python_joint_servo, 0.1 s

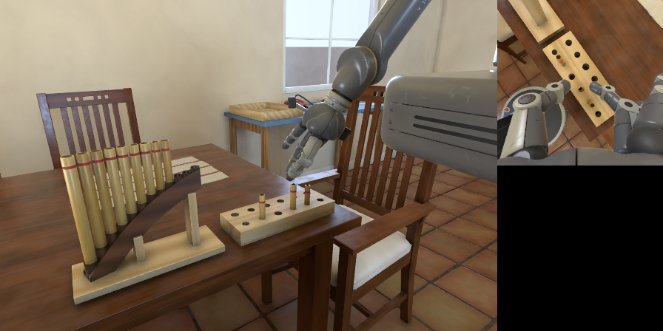R joints 44 50 43 131 -37 2 46, 501 106 152, 22 47 -86, 91 -42 0, 34, tips 0 -30 175, 30 125 157, 0 28 178, -30 118 163. Torso joints 866. Camera -145 426 402, 90 -28 -32, -31 -95 -3
arm.servo_j([0.769, 0.879, 0.753, 2.287, -0.640, 0.037, 0.797])
arm.gripper.move(0.034)
arm.move_thumb(0.000, -0.030, 0.175)
arm.move_index(0.030, 0.125, 0.157)
arm.move_middle(0.000, 0.028, 0.178)
arm.move_ring(-0.030, 0.118, 0.163)
torso.move(0.866)

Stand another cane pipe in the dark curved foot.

arm.servo_j([0.775, 0.901, 0.734, 2.279, -0.648, 0.027, 0.785])
arm.gripper.move(0.035)
arm.move_ring(-0.030, 0.122, 0.160)
